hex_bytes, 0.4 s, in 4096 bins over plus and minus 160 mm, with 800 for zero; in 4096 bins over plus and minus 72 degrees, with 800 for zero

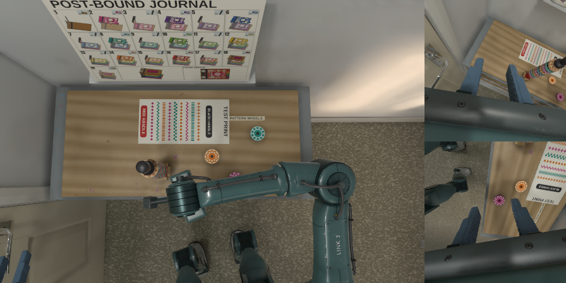R -47 834 -30, 3 100 0, -38 1 92, 49. L -407 683 -160, -18 69 70, 97 0 25, 37. Base. Camera 1185, 1 99 13, 100 -1 0

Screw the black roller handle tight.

done
